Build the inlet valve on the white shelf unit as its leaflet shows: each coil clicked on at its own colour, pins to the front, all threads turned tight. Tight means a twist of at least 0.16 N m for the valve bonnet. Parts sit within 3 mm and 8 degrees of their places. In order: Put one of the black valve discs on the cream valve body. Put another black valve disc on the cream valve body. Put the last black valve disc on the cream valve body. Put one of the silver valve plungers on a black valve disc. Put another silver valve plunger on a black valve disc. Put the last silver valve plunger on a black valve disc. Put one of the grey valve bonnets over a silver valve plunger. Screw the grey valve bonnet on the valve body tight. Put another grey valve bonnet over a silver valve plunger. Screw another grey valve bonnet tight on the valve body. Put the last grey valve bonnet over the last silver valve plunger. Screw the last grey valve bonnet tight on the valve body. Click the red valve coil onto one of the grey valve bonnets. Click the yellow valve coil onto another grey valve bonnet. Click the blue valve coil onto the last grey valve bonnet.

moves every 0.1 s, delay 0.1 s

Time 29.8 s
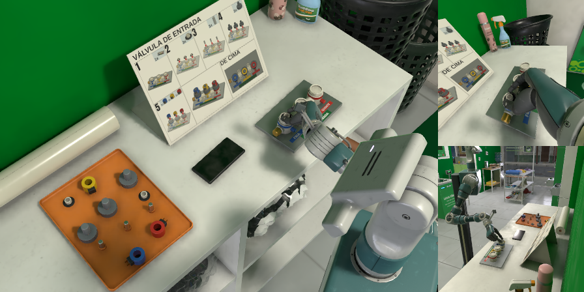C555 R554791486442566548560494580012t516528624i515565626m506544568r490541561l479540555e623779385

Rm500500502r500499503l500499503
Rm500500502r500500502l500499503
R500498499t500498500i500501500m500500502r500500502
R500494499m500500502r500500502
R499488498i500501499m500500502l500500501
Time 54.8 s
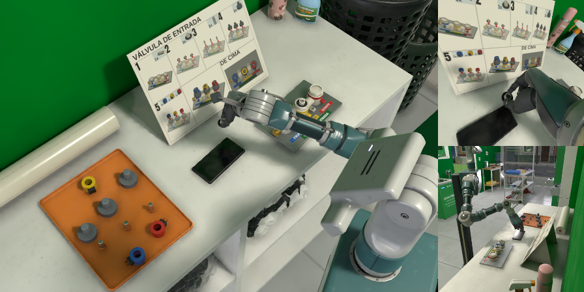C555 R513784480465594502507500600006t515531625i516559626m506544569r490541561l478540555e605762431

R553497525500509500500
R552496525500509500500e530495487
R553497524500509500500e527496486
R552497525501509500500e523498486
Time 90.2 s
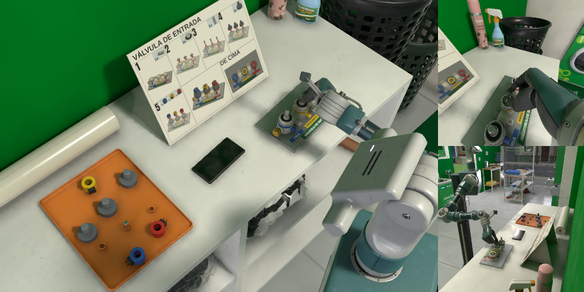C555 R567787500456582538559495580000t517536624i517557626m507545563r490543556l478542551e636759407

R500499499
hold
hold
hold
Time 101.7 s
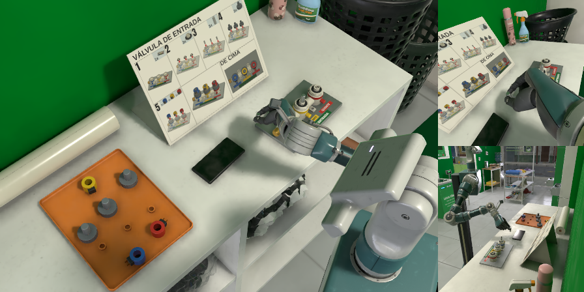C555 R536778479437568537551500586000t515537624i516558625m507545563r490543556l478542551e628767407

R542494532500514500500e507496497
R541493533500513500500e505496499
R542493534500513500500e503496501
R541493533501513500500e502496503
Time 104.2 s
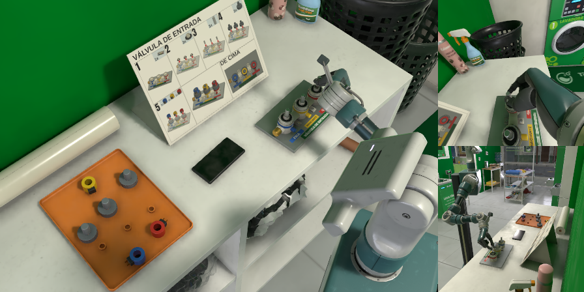C555 R579783514459568561584501555000t515537624i516558625m507545563r490543556l478542551e628767406

R499504498
R499505499
R499504499e501499501
R499503499
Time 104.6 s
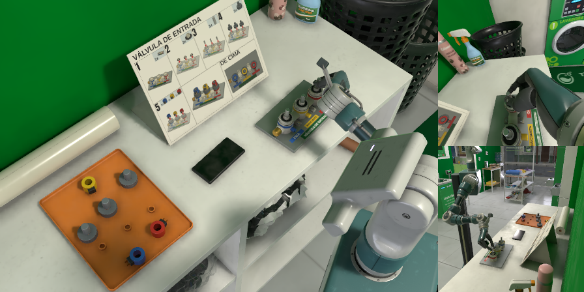C555 R579785514459567562584500555000t515537624i516558625m507545563r490543556l478542551e628767405

R500502499
R500502499
R500502499
R499502499
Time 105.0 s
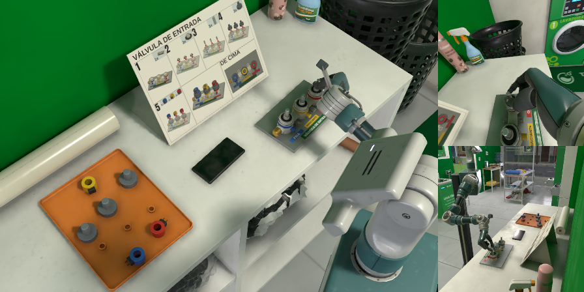C555 R579786514459567562584500555000t515537624i516558625m507545563r490543556l478542551e628767405

R499502499
R500502499
hold
R500500498
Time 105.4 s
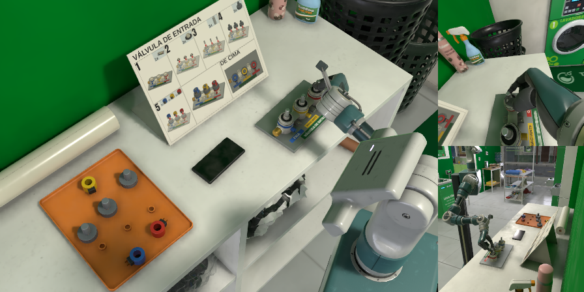C555 R579787514459567562584500555000t515537624i516558625m507545563r490543556l478542551e628768405

hold
hold
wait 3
R498499499
hold
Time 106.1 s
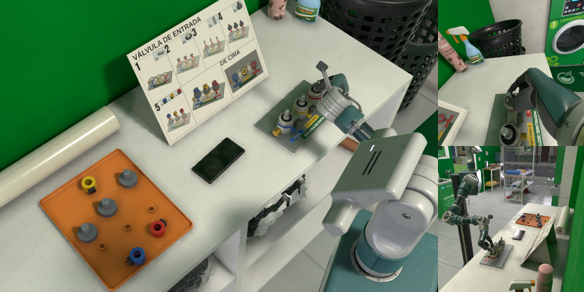C555 R579787513459567562584500555000t515537624i516558625m507545563r490543556l478542551e628768405

hold
hold
Rt501508498i501492498
Rt500501500i500499500
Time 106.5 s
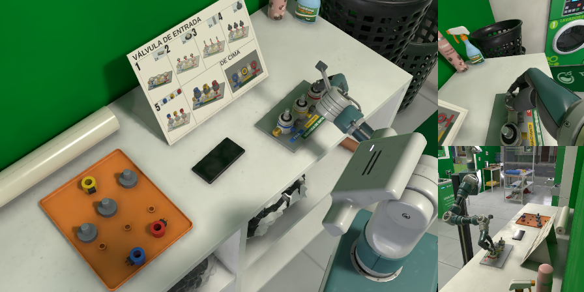C555 R578787513459567562584500555000t515537624i516559625m507545563r490543556l478542551e628768405

Rt500499500i500501500
Rt500499500i500501500
Rt500498499i500502499
Rt500498500i499502500
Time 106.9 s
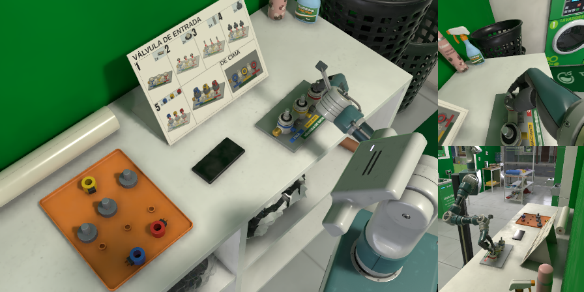C555 R578787513459567562584500555003t515535624i516561625m507545563r490543556l478542551e628768405

Rt500494500i499505500m500500502r500499502l500499501
Rm500499507r500498506l501498506
Ri500502500m500499505r500499505l500499504
Rm500497505l500499503
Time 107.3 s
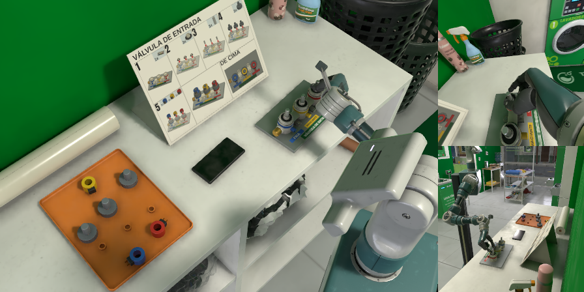C555 R578787513459567562584500555011t514529624i515565625m507544568r490541561l478540555e628768405

R500497499t501498500i500501500m499498504r500500502l500500502
R500493499
R499485499t500495500i500504500r500500502l501500502
R497476498500499499500t500495500i500505500m500501502r500500502l501500502e504491509
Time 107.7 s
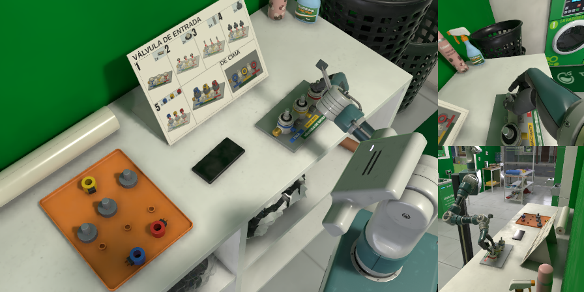C555 R578784513459567562584500555013t515527624i515567625m506542572r490541563l478540557e628767406

R490473494499496499500r500500502e506488512
R476479487497491497500l500500502e505488512
R464489482495486496500m500501501r500499501e502489513
R456497479494483495500r500499501e500489515
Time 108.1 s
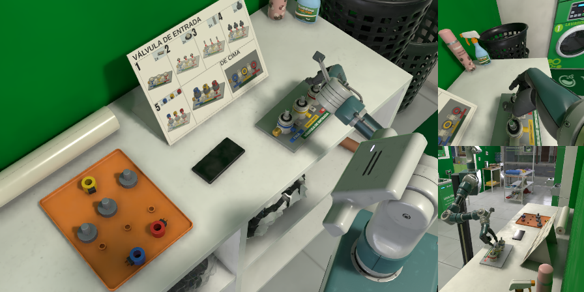C555 R570776509455571554577499564019t515523624i515571625m506543573r490541565l478539559e630763410

R454502478494482494500e498489516
R453503477494482493500r500500501e496488519
R453503477494482493500e494487521
R453503477495482493500e492487523
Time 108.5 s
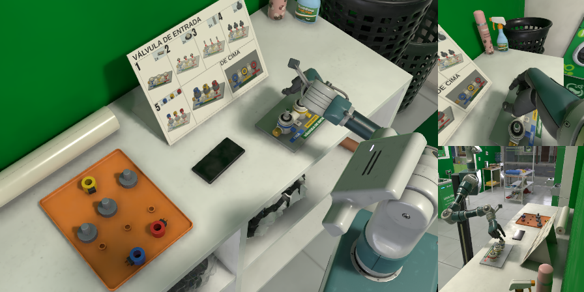C555 R550777499451579536558499581019t515523624i515571625m506543574r490540566l478539560e628758418

R453503477495482493500e489486524
R453503476496482493500e486485526
R453502477496482493500e484483528
R453503477497481492500e480482529
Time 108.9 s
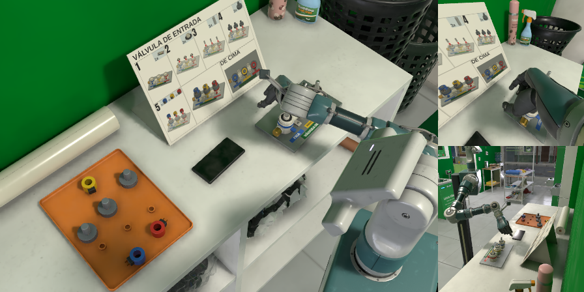C555 R531779489453586519536499593019t515523624i515571625m506543574r490540566l478540560e622752429

R453502477497481492500e476481529
R452503476498482492500e472482527
R453502476498482492500
R453502477499482492500
